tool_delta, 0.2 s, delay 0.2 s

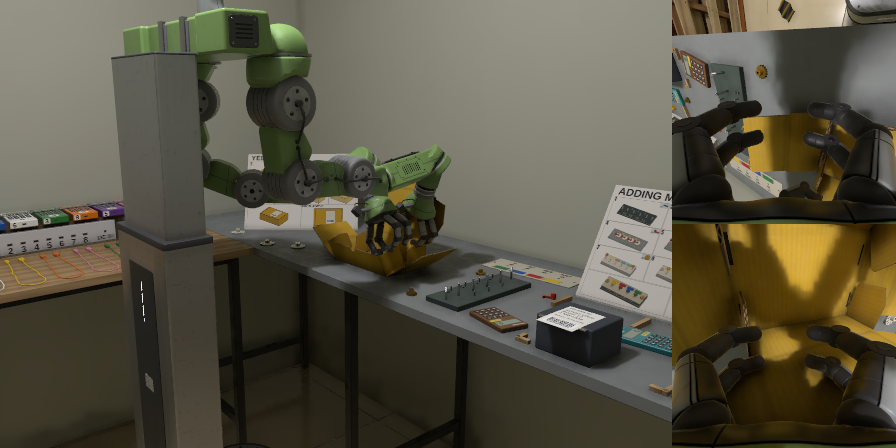R 211 429 1721, -20 92 33, -59 -38 72, 43, tips 19 -29 130, 18 30 131, -18 30 131, -18 -30 130. L 149 422 1560, 30 87 -39, -54 50 68, 45, tips 18 31 131, 18 -30 131, -18 -31 131, -18 30 130. Base. Camera 510, 0 22 98, 100 1 0

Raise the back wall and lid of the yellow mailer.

R516497510499505502504t500496502i500500500m500500500r500499500 L509502502500500500499t500500500i500500500m500500500r500503502 B500500500
